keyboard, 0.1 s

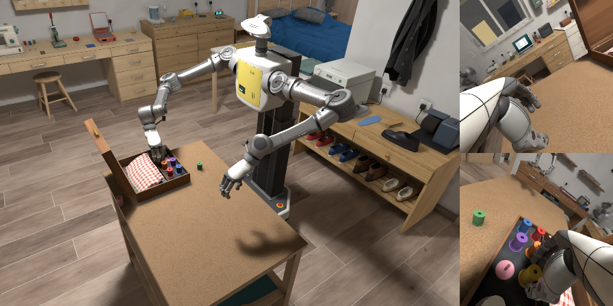R -351 969 1276, 0 100 0, 40 0 -92, 38, tips 14 22 134, 25 76 135, 7 76 135, -11 72 131. L 25 861 917, -11 99 0, 78 9 62, 50, tips 13 -18 134, 25 -83 136, 7 -83 135, -11 -84 131. Base. Camera 1054, 1 59 81, 100 -2 0

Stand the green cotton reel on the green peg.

R> r6 z7
